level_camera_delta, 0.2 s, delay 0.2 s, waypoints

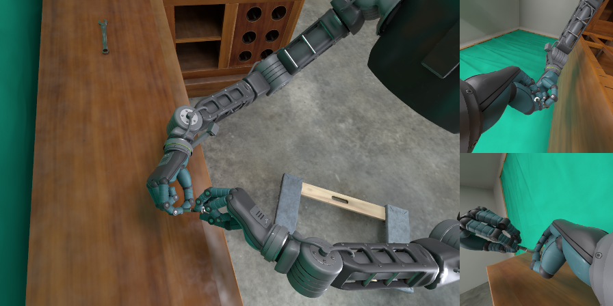R -29 573 185, 34 42 -85, -62 -58 -53, 0, tips 18 35 106, 20 50 107, 6 45 63, -10 43 56. L 18 543 186, -82 57 9, 29 54 -79, 4, tips 16 -38 124, 24 -57 124, 5 -57 124, -10 -43 56. Base. Camera 1629, 11 85 51, 99 -13 0

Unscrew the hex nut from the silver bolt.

R500500500500499500500t503518491i505480480m500500500r500500500 L502498502552465496496t499488496i499504499m500505498r500501501 B500500500
